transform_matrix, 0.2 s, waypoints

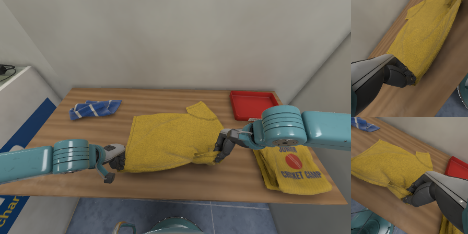R 334 -136 143, -36 33 -87, 92 0 -38, 0, tips 15 39 125, 22 50 125, 4 46 125. L 330 205 63, -21 5 -98, -94 25 21, 0, tips 14 -46 124, 22 -48 125, 4 -46 124. Base. Head 0 50. Camera 137 0 580, 64 0 -77, 0 -100 0
right matrix: 0.126 0.924 -0.361 0.334 0.943 0.002 0.333 -0.136 0.308 -0.383 -0.871 0.143; gripper: 0.000; thumb: 0.015 0.039 0.125; index: 0.022 0.050 0.125; middle: 0.004 0.046 0.125
left matrix: -0.256 -0.944 -0.207 0.330 -0.967 0.250 0.053 0.205 0.002 0.214 -0.977 0.063; gripper: 0.000; thumb: 0.014 -0.046 0.124; index: 0.022 -0.048 0.125; middle: 0.004 -0.046 0.124
base: 0.000 0.000 0.000
head: 0.000 0.873

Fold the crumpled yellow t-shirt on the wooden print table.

right matrix: 0.127 0.913 -0.387 0.350 0.947 0.004 0.320 -0.136 0.294 -0.407 -0.865 0.145; thumb: 0.020 0.076 0.104; index: 0.018 0.024 0.111; middle: 0.006 0.035 0.118
left matrix: -0.234 -0.950 -0.209 0.339 -0.972 0.229 0.048 0.205 0.002 0.215 -0.977 0.066; thumb: 0.020 -0.078 0.106; index: 0.018 -0.025 0.112; middle: 0.005 -0.037 0.119
